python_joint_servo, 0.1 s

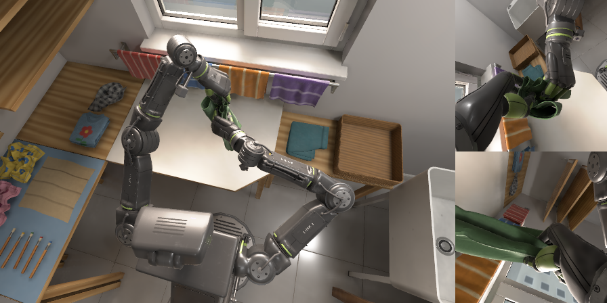R joints 107 38 -75 118 61 -49 -25, 500 4 1174, 93 12 -33, -13 99 1, 1, tips 14 36 126, 19 51 126, 5 52 126, -13 50 122, -27 62 109. L joints 125 3 -76 32 115 -106 -43, 506 32 1245, 7 19 -98, -9 98 18, 0, tips 24 -61 113, 21 -74 125, 5 -39 121, -13 -52 122, -27 -53 109. Torso joints 331. Base. Camera 80 -161 1887, 36 16 -92, 24 -97 -7
right.servo_j([1.863, 0.667, -1.314, 2.054, 1.063, -0.848, -0.428])
right.gripper.move(0.001)
right.move_thumb(0.014, 0.036, 0.126)
right.move_index(0.019, 0.051, 0.126)
right.move_middle(0.005, 0.052, 0.126)
right.move_ring(-0.013, 0.050, 0.122)
right.move_little(-0.027, 0.062, 0.109)
left.servo_j([2.185, 0.059, -1.319, 0.559, 2.011, -1.844, -0.752])
left.gripper.move(0.000)
left.move_thumb(0.024, -0.061, 0.113)
left.move_index(0.021, -0.074, 0.125)
left.move_middle(0.005, -0.039, 0.121)
left.move_ring(-0.013, -0.052, 0.122)
left.move_little(-0.027, -0.053, 0.109)
torso.move(0.331)
base.move(0.000, 0.000, 0.000)

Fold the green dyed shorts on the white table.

right.servo_j([1.860, 0.670, -1.313, 2.055, 1.060, -0.846, -0.424])
right.gripper.move(0.000)
right.move_thumb(0.018, 0.064, 0.115)
right.move_index(0.019, 0.036, 0.119)
right.move_middle(0.005, 0.045, 0.123)
right.move_ring(-0.013, 0.046, 0.120)
right.move_little(-0.027, 0.060, 0.109)
left.servo_j([2.186, 0.059, -1.320, 0.557, 2.010, -1.847, -0.753])
left.move_thumb(0.020, -0.073, 0.105)
left.move_index(0.020, -0.057, 0.120)
left.move_middle(0.006, -0.034, 0.118)
